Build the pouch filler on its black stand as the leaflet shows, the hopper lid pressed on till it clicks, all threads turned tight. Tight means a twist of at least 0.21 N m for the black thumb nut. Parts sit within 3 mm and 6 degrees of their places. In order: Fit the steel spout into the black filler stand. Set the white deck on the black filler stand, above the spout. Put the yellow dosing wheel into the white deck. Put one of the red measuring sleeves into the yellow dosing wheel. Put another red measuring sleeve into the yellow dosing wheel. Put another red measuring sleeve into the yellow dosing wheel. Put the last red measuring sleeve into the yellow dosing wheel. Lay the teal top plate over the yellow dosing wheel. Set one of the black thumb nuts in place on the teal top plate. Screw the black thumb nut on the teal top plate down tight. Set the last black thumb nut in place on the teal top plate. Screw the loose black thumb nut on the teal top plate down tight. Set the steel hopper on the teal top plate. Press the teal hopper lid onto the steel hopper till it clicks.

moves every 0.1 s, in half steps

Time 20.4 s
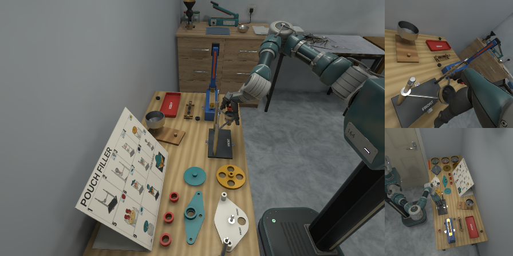C540 R542635433501600502458499591096t515486622i521606624m504609624r487607621l472604603e591566478

Ri500507497
Rl500504498
hold
Rl499504498
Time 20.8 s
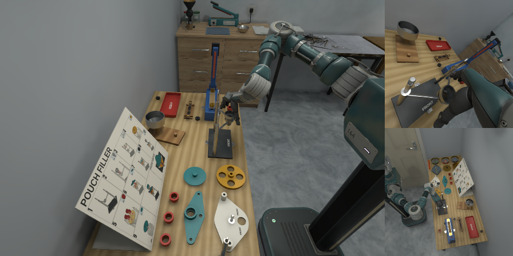C540 R542635433501600502458499591096t515482620i521610622m504611623r487612619l473607601e591566478

Rl499502498
hold
Rt500501500l499503498
hold
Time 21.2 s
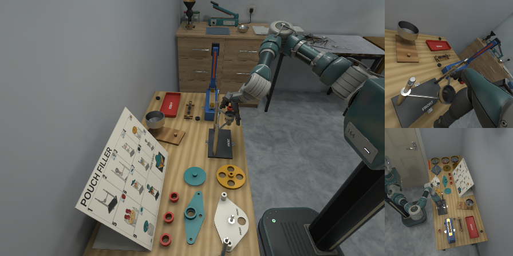C540 R542635433501600502458499591096t515482620i521610622m504611623r487612619l472607601e591566478

hold
Ri500502499l500500499
Rl501499501
hold
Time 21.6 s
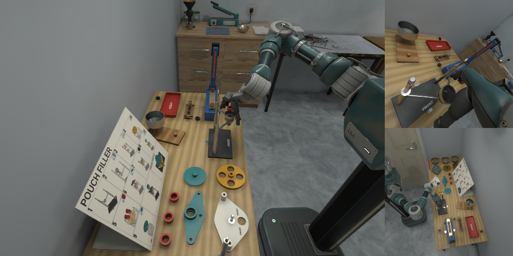C540 R542635433501600502458499591096t515483620i521610622m504611623r487612619l472609599e591566478

R503490497
R503474497
R506450490
R511422477e507464494
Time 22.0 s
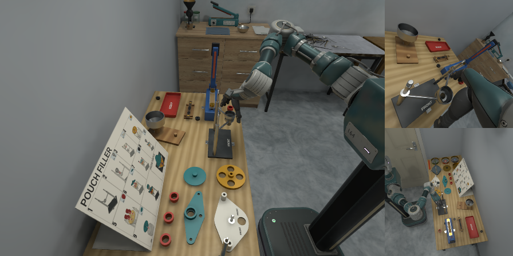C540 R542630432500600502458499591096t515483620i521610622m504611623r487612619l472609599e592564478

R523434445e483458473
R538480406500502500500e450450440
R547526381500504500500e424454412
R547544373498504500500e418454386
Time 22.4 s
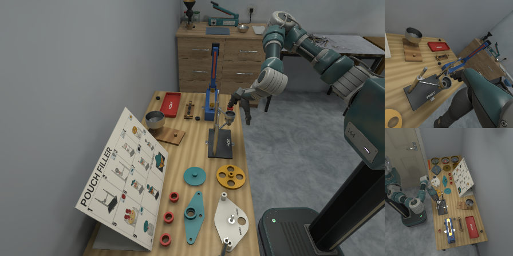C540 R549624416500600502459498591096t515483620i521610622m504611623r487612619l472609599e583554466

R536548371498504500500e417470372
R521548371498504499500e419496364
R500548368498504499500
R478546370
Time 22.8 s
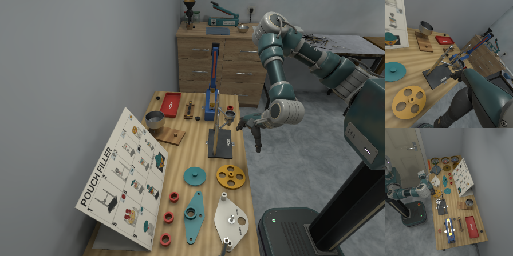C540 R553634390500600502462499593096t515483620i521610622m504611623r487612619l472609599e566552438

R458544374498502500500
R447540379498502500500
R440538383498504500500
R436536384
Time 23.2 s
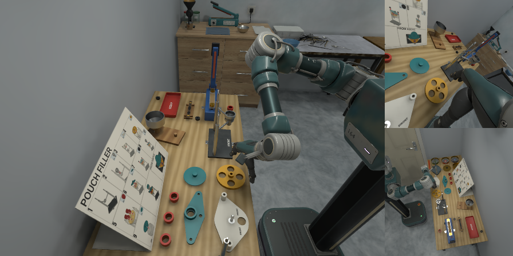C540 R544642367500600501464499593096t515483620i521610622m504611623r487612619l472609599e558561413

R441546395e485578407
R452560413499502502500e487608431
R468566446e492606459
R484556477e496584484
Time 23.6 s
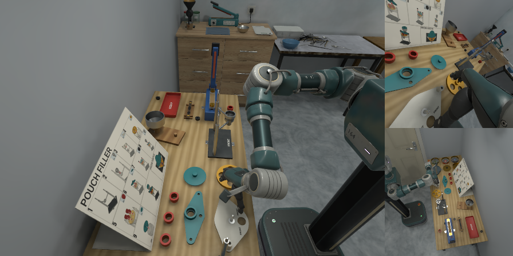C540 R532654346501600501466500594096t515483620i521610622m504611623r487612619l472609599e556579397

R495536497
hold
hold
hold
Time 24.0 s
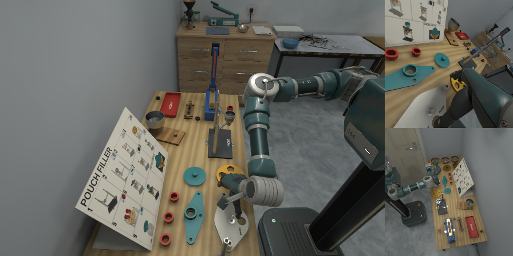C540 R532659345500600500466500594096t515483620i521610622m504611623r487612619l472609599e555585397

hold
hold
hold
R500500502
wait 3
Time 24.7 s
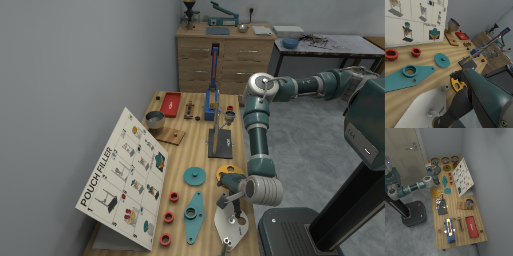C540 R531659346500600500466500594096t515483620i521610622m504611623r487612619l472609599e555585397

R502516500e500530502
R502532501500502498500e501554504
R503546503e503564505
R502548501e505558505
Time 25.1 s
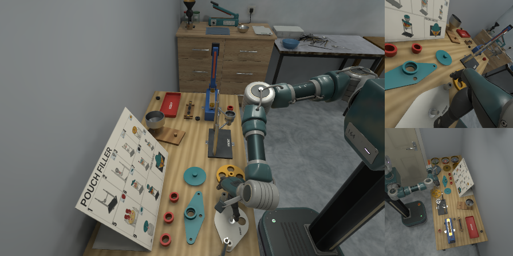C540 R531666346501600500466500594096t515483620i521610622m504611623r487612619l472609599e556593398

R502544501e507556504
R502536500e509550502
R502520500e506530500
R502508500
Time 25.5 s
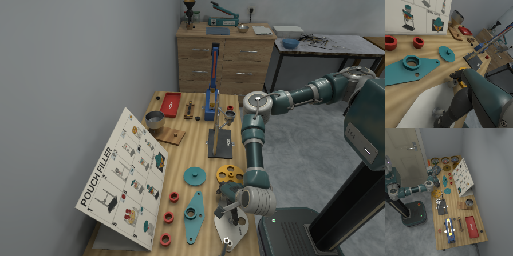C540 R531672346501600500466500594096t515483620i521610622m504611623r487612619l472609599e557603399

hold
hold
Rt500502502i500493503m500497502r500498501l500495504
Rt500508504i500491503m500492503r500492503l500491506
Rt500512503m500488502r500489503l500489506e502512500
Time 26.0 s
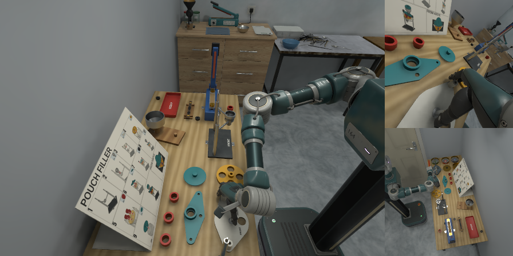C540 R531672346501600500466500594096t515487623i521600626m504606625r487607620l472602604e557603399

Rt500512502i500496500m500488501r500490502l500496502
Rt500498499i500501499m499500500r500494501l500498501
Rt500494498r500495500l500499501
hold
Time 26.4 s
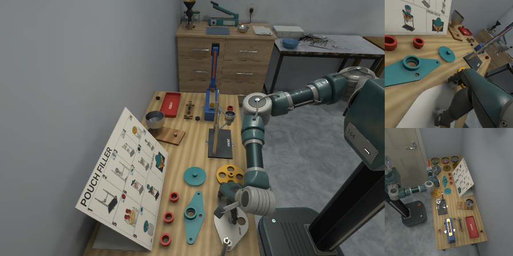C540 R531672346500600500466500594096t516487622i520595627m504605625r488598622l472598606e557604399

hold
Rt499498499m500499500
Rt499504501i500506498m501498500r500502500l500502499
Rt500514504i500501500m501495501
Rt501524504i500495501m500492501
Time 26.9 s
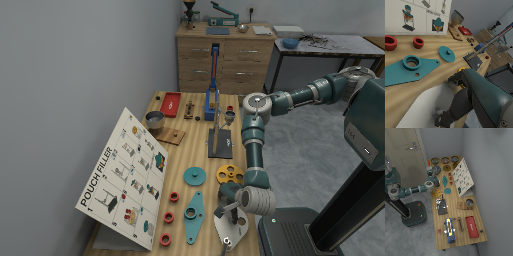C540 R531672346501600500466500594095t515490623i520596627m504604625r487598622l472598606e557604399

Rt501523503i500493501m500492501
Rt500522503i500490500m500484500r500499500l500499500
R500500500t499519503i500491499m501479500r500493500l500495502
Ri500494499m501477500
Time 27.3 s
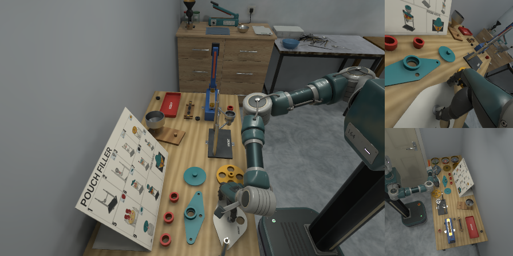C540 R531672346501600500466500594083t516497625i520584628m503607625r487597622l473594607e557604399

hold
Rt498520503
Rm501478501
hold
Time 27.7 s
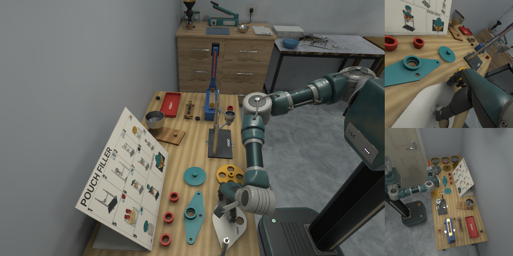C540 R531672346501600499466501594084t514495625i520582627m503607625r487592622l473590609e557604400

hold
Rt500515502m501484501
Rt501489499i500507500m500512500r500503500l500504499
Rt501476496i500515500m499522498r500512500l499510496
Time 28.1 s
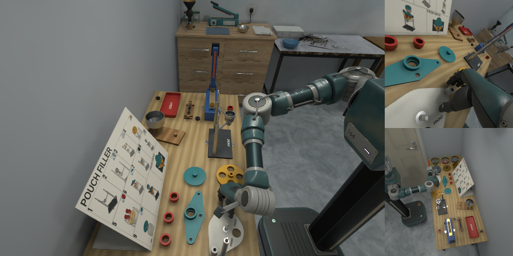C540 R531672346501600500466501594063t514510628i520584627m504592626r487592622l473591609e557604399

Rt501474494i501524496m500524494r500515498l499515492
Rt501476491i500521493m500517492r500520494l500517490
Rt500486493i500513494m500512493
Ri500509495m500505497r500508497
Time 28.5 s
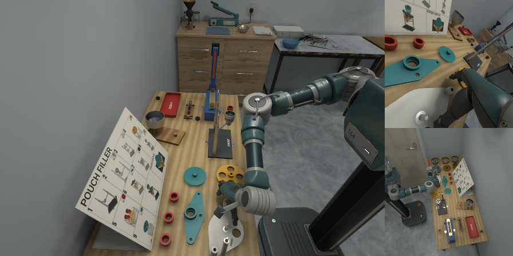C540 R531672346501600500466500594096t515481619i520606624m504617618r487614617l473609599e557604399

Ri501508495m500500501l499504497
Ri501508495m500497502
Ri501507496m500496502
Ri500505496
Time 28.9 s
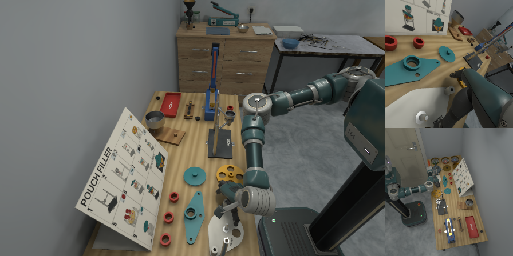C540 R531672346501600500466500594096t515479618i521611622m504617619r487616616l472613596e557604399

hold
hold
R501500496500504500500t501502502i500497502m500498502r500497502l500497502
R500500492500510500500t500501501i500499501m499500500r500496502l500496503
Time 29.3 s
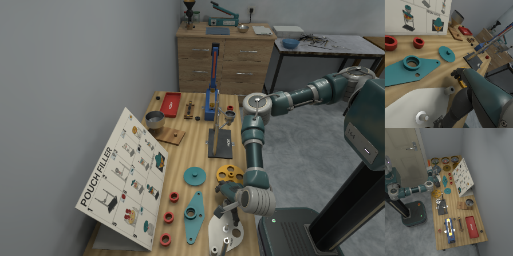C540 R531672346501600500467500594096t515479618i521614619m504615620r487615617l472612597e557604399

R500500490500514500500t500509503i500495502m500498500
R499498488500516502500t500503502i500498501m500497502r500498501
R496498483500522502500t500507502i500495502m500498501
R495498481500526500500t500498500i500500501m500500501
